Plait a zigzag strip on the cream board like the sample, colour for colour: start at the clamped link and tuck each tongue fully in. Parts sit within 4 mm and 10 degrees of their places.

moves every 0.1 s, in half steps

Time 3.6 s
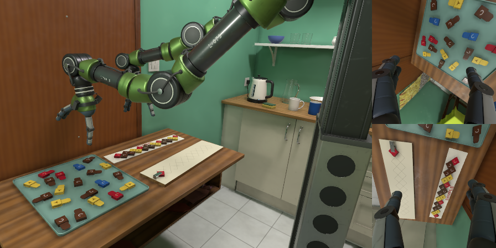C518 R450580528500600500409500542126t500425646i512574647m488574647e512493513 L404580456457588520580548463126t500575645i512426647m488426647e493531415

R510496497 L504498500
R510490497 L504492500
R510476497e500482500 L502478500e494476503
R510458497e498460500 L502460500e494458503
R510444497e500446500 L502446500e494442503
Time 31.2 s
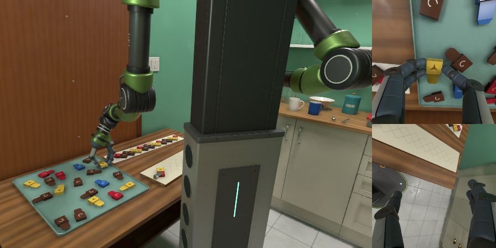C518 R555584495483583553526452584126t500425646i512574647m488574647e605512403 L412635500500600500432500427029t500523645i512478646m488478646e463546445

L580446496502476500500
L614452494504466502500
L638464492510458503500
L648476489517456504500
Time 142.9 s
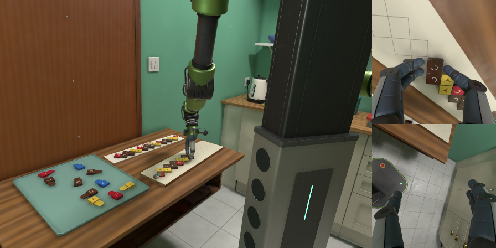C518 R604584494483583553526452584126t500425646i512574647m488574647e654512402 L513635531500600500514500401038t500527645i512472646m488472646e516538473

L489468487512498501500t500501500i500501500m500501500
L473468473518494500500
L453468455524488502500
L422470430524480504500
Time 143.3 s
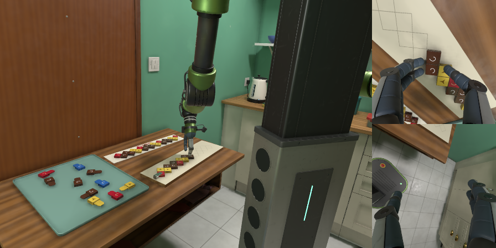C518 R604584494483583553526452584126t500425646i512574647m488574647e654512402 L511630529499600507516507402039t500528645i512473646m488473646e515543460

L398474410521474506500
L381482398513470507500
L374490392505468506500
L370496391501468506500
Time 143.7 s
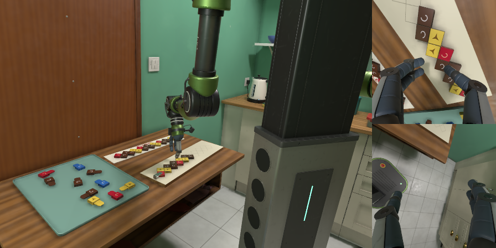C518 R604584493483583553526452584126t500425646i512574647m488574647e654512402 L492626513495598517532518407039t500528645i512473646m488473646e516546441

L370500391497466506500
L370500391497466506500
L370500393495466507500
L370502391494466505500
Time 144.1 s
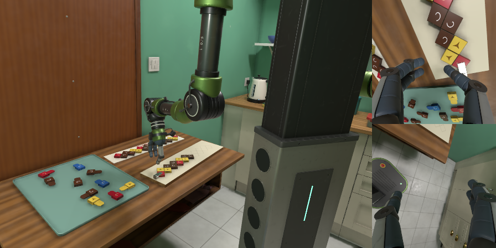C518 R604584493483583553526452584126t500425646i512574647m488574647e654512402 L470625495489598515548518414039t500528645i512473646m488473646e518546435

L368502391494466505500
L368502391494466503500
L368502391492466503500
L366502393492466499500
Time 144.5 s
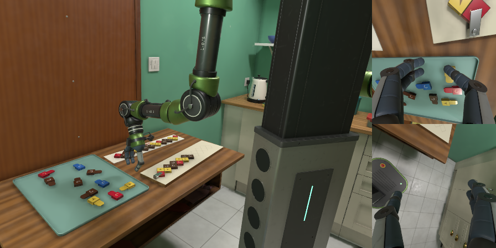C518 R604584493483583553526452584126t500425646i512574647m488574647e654512402 L449626477486598510564517425038t500528645i512473646m488473646e514546437

L366504393491468495500
L371506397491470489500
L382510406490472483500
L402512424492476479500
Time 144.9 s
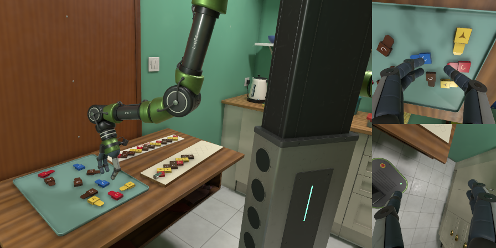C518 R604584493483583553526452584126t500425646i512574647m488574647e654512402 L428627460490599504577510437038t500528645i512473646m488473646e498544442

L426512441492482481500
L452510461494488484500
L471508475497492492500
L487504487
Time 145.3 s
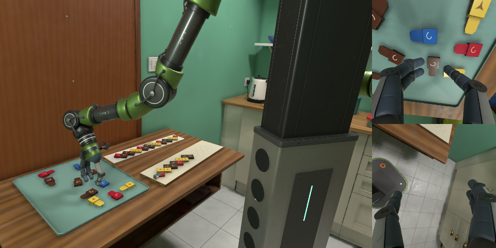C518 R604584493483583553526452584126t500425646i512574647m488574647e654512402 L418629452500600500582500443038t500528645i512473646m488473646e481538444

hold
hold
L500498500500500500500
hold
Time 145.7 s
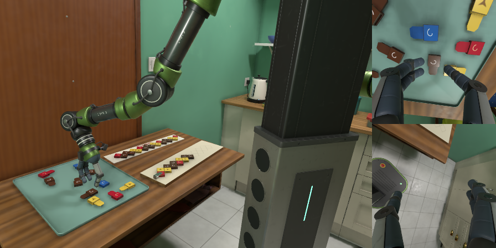C518 R604584493483583553526452584126t500425646i512574647m488574647e654512402 L417629451500600500583500444038t500528645i512473646m488473646e479538443

hold
L502498500
L502510500
L504530500
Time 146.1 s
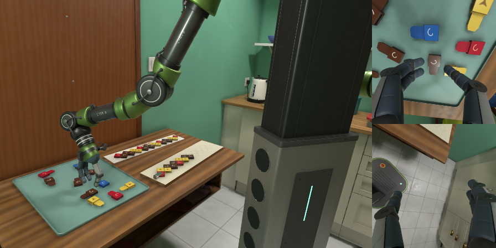C518 R604584493483583553526452584126t500425646i512574647m488574647e654512402 L417630451500600500583500444038t500528645i512473646m488473646e479537444

L502546500
L502550500
L502540500t500498500i500501500m500501500
L502528500t500495499i500503500m500503500
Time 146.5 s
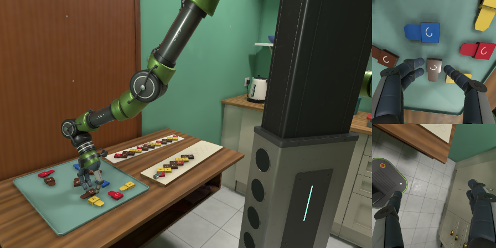C518 R604584493483583553526452584126t500425646i512574647m488574647e654512402 L417637451500600500583500444038t500528645i512473646m488473646e473534445

L502516500500502500500t500499500i500501500m500501500
Lt500496499i500503499m500503499
Lt500502500i500499500m500499500
Lt500502501
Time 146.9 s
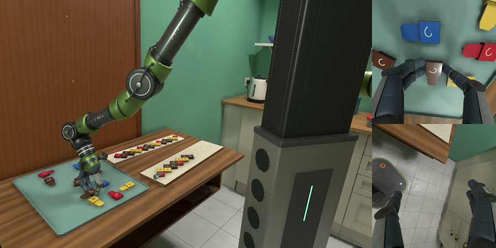C518 R604584493483583553526452584126t500425646i512574647m488574647e654512402 L417640451500600500582500443033t500525645i512475646m488475646e471533445

Lt500497501i500503501m500503501
hold
Lm500504500
Lt500499500i500501500m500501500
L502502500t500496498i500503499m500503499
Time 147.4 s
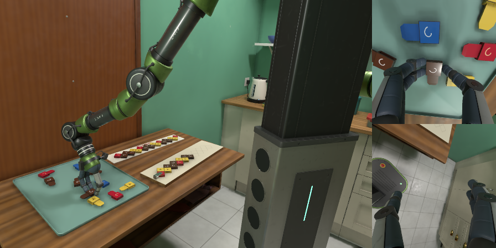C518 R604584493483583553526452584126t500425646i512574647m488574647e654512402 L417639451500600500582500443030t500524646i512477647m488477647e471533445

Lt500495498m500504499
Lt500494498i500505499m500505499
Li500504499
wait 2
L502486500
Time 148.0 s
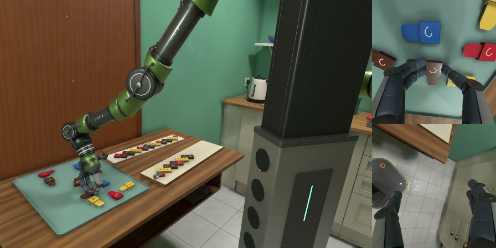C518 R604584493483583553526452584126t500425646i512574647m488574647e654512402 L417639451500600500582500443029t500523645i512477646m488478646e471533445

L504472500
L509460505500498500500
L515456511500496504500
L529456523501494510500
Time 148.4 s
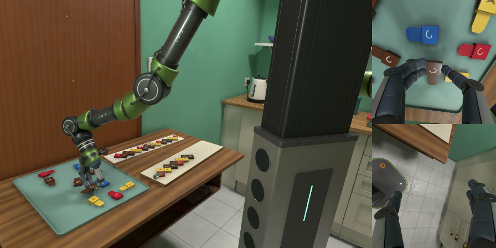C518 R604584493483583553526452584126t500425646i512574647m488574647e654512402 L418635451500600500583500444029t500523645i512477646m488478647e477536444

L542458534504492516500
L562460552508488521500
L581464566511482525500
L605472584514478519500
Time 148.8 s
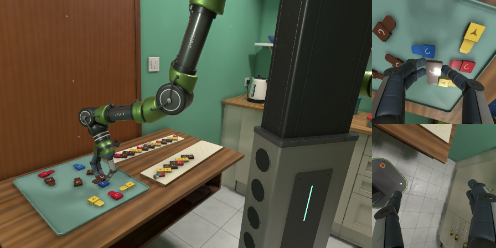C518 R604584493483583553526452584126t500425646i512574647m488574647e654512402 L428627461487599503586513451028t500523645i512477646m488478647e495543442

L624480594515476511500
L635490601514474501500
L641496600514474495500
L643500598513472491500
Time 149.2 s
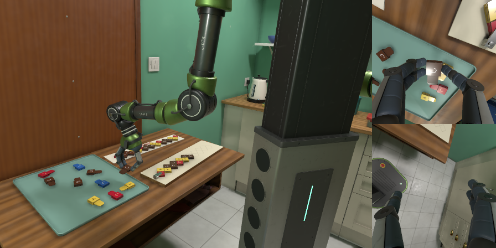C518 R604584493483583553526452584126t500425646i512574647m488574647e654512402 L450625477484598508592517465028t500523645i512477646m488478647e513546437

L646502593511472487500
L650504591506472481500
L652504587502472480500
L653506583496472478500
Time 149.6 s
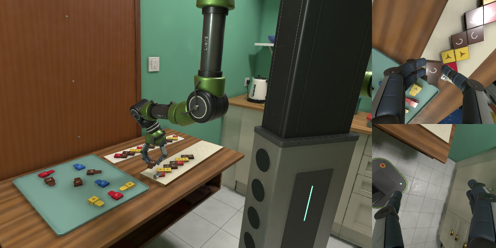C518 R604584493483583553526452584126t500425646i512574647m488574647e654512402 L474626492491599509598510481028t500523645i512477646m488478647e520546432

L655506579490472479500
L656502574488472483500
L658496570489470487500
L660490566493470491500
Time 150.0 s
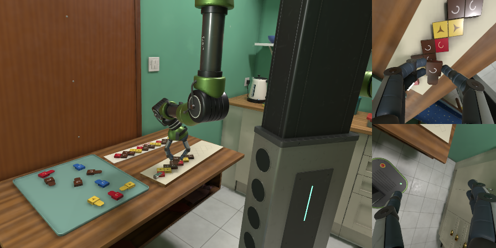C518 R604584494483583553526452584126t500425646i512574647m488574647e654512402 L500626504498600501600502496028t500523645i512477646m488478647e520546430

L657486560495470494500
L644486550500474496500
L625488541500476498500
L598490530502482498500
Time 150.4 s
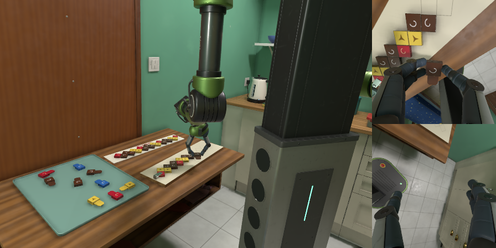C518 R604584493483583553526452584126t500425646i512574647m488574647e654512402 L523624512499600499599501511028t500523645i512477646m488478647e519546428

L571494523502486498500
L542496514
L519498508
hold
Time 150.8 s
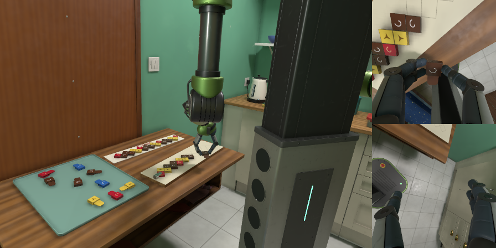C518 R604584494483583553526452584126t500425646i512574647m488574647e654512402 L530623514500600500599500516028t500523645i512477646m488478647e518546428

hold
hold
hold
B508501500
B521504500
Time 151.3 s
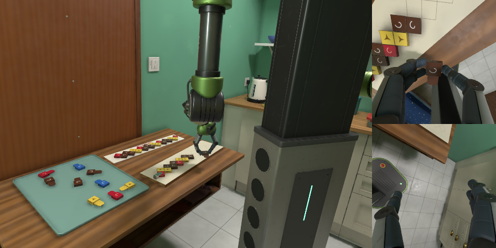C518 R604583494483583554526451583126t500425646i512574647m488574647e654512403 L529622515500600500599500516028t500523645i512477646m488478647e518546429

B536507500
B546509500
B554510500
L495504507 B557511500
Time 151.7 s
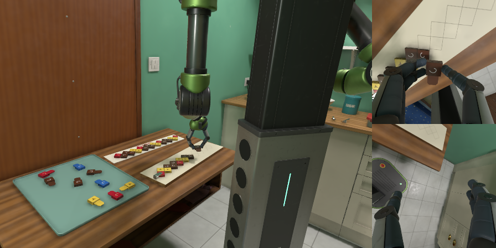C518 R594584513483583553526452584126t500425646i512574647m488574647e645513419 L520623534500600500599500516028t500523645i512477646m488478647e510546445

B555511500
B548510500
B537507500
B522504500
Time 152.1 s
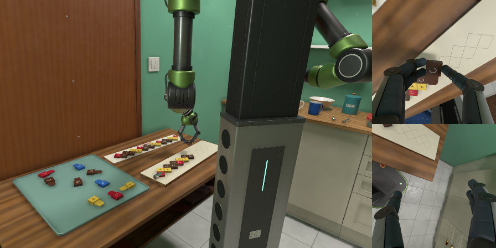C518 R584584530483583553526452584126t500425646i512574647m488574647e636512437 L510623551500600500599500516028t500523645i512477646m488478647e500546463

hold
hold
hold
hold
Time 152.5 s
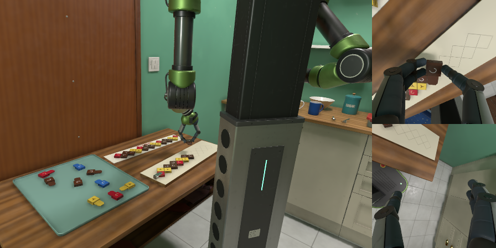C518 R585583529483583553526451583126t500425646i512574647m488574647e635512438 L511623549500600500599500516028t500523645i512477646m488478647e499546464

hold
hold
hold
hold
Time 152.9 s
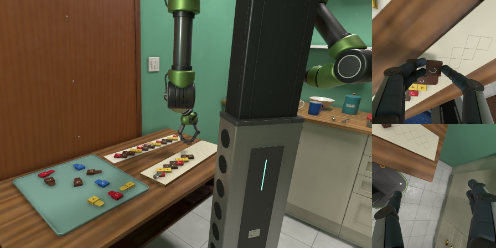C518 R585584530483583553526452584126t500425646i512574647m488574647e635513438 L510623551500600500599500516028t500523645i512477646m488478647e499546465

hold
hold
R502502498 L500500498
R500512500e500512500 L500512500e500512500
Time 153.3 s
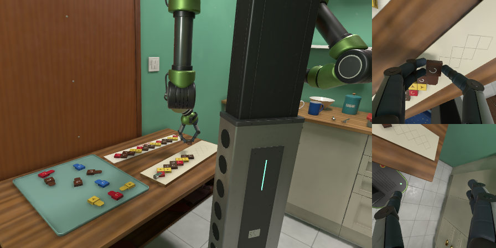C518 R585584530483583553526452584126t500425646i512574647m488574647e635512438 L510623550500600500599500516028t500523645i512477646m488478647e499546465

R498528502e500528500 L498528500e500528500
R498540500e504542502 L500540500e500542500
R500540500e502542500 L500540500e500542500
R500526498e500528500 L500526500e500530500
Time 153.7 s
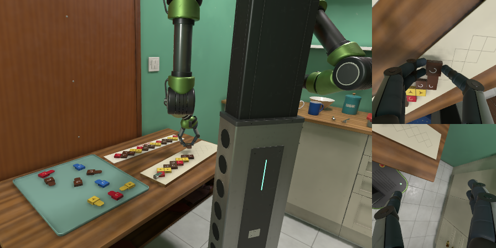C518 R585590530483583553526452584126t500425646i512574647m488574647e635518438 L510629551500600500599500516028t500523645i512477646m488478647e499551465

hold
hold
hold
L502522496
